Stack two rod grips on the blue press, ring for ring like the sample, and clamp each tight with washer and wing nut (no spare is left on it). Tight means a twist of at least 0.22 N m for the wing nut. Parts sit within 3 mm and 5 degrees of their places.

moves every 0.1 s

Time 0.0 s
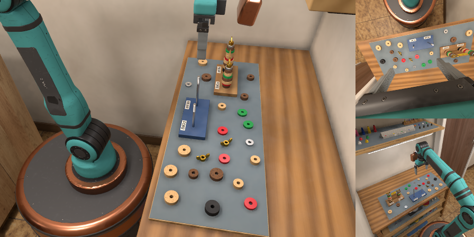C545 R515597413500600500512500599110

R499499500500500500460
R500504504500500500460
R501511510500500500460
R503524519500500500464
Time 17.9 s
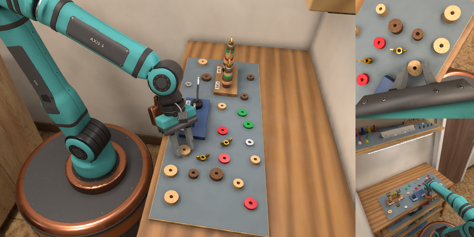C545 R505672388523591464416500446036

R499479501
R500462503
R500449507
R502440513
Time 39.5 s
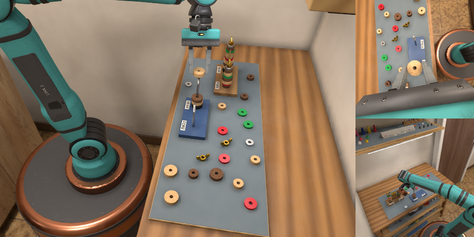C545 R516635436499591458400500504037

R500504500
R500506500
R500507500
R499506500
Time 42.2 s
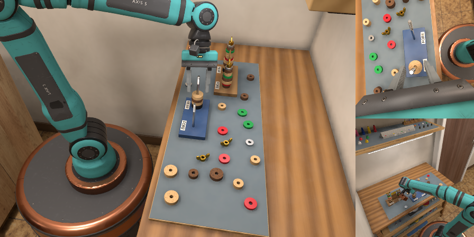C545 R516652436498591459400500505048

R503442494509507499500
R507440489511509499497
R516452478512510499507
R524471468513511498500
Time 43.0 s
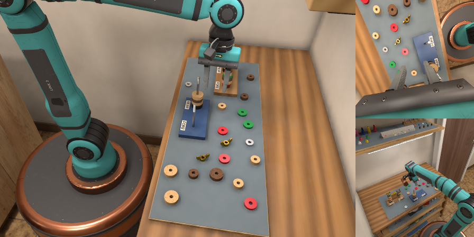C545 R528641420496599486403500526045

R525551465512511496500
R520554471511510496500
R514552479509508496500
R508546487507506497500
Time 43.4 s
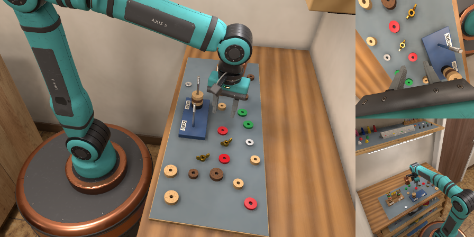C545 R535657411498600498407499536045

R504536494
R501525498
R500514500
R499506500500500499500
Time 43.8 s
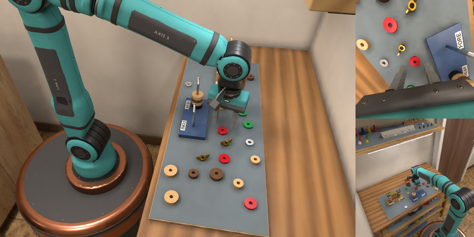C545 R536665410499600500407499538045

R499502500
hold
hold
hold
R499507500
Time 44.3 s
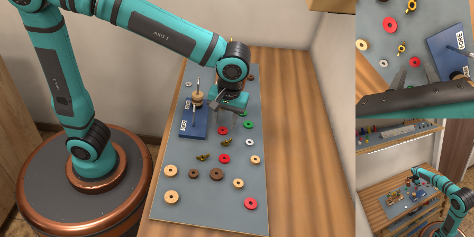C545 R536666410500600500407500538045

R499515500
R499520500
R499519500
R500514500
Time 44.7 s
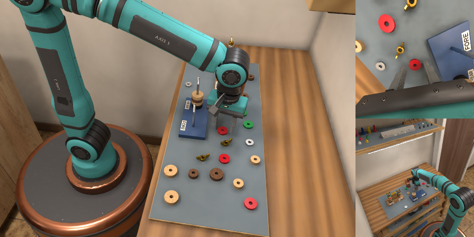C545 R536671410500600500407500538045

hold
R499504501
hold
hold
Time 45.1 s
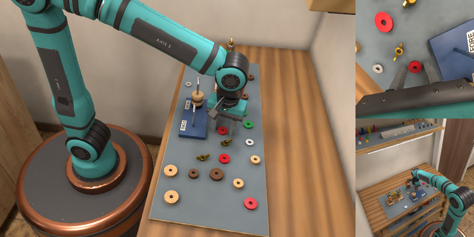C545 R536673410500600500407500538045

R499499500500500500479
hold
hold
hold
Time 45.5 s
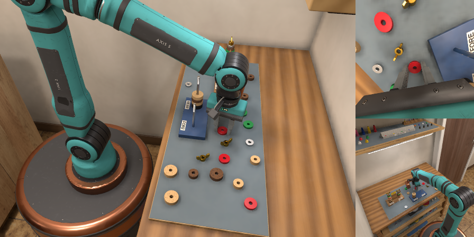C545 R535673410500600500407500538032

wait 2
R499488501500501500490
R499476502500503500500
R496458506500507500500
R491446511500511500500
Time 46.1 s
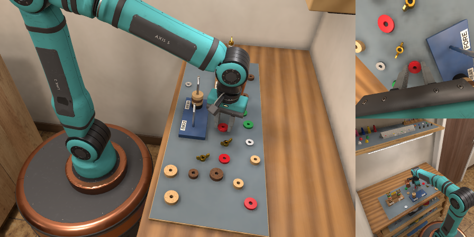C545 R535668410500600500408500540032

R485439520500516500500
R478437528500520500500
R473440536500522500500
R468443541500523500500
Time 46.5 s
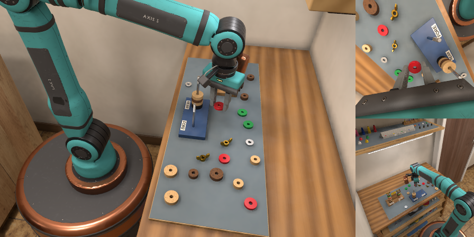C545 R530650417500600500417500556032

R466447544500522500500
R466452545500521500500
R469465541501518500500
R474481535501514500500
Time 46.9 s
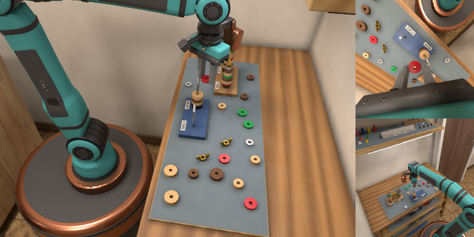C545 R520635431501600499432501574032

R482498523501509500500
R490508513
R496509505
hold
